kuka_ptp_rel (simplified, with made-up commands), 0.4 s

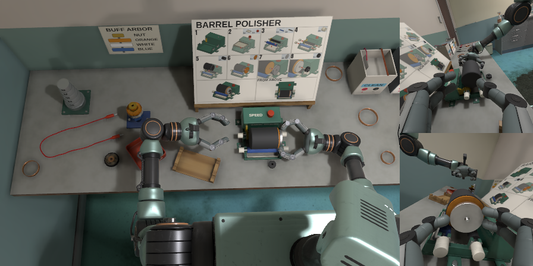R joints 12 10 52 103 -91 -47, 467 -97 75, 13 99 4, 92 -13 37, 52, tips 0 -36 133, 12 33 134, -12 33 134. L joints 5 14 89 90 -87 -13, 464 100 157, 8 -97 -25, -96 0 -29, 36, tips 0 27 145, 12 -27 146, -12 -26 147. Torso joints 821. Base. Camera 28 181 1256, 37 0 -93, -3 -100 -1

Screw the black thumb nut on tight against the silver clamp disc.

R: PTP_REL {A1 0.91, A2 2.14, A3 -2.07, A4 1.54, A5 -1.72, A6 -0.78}
R: GRIP(52.7)
L: GRIP(36.7)
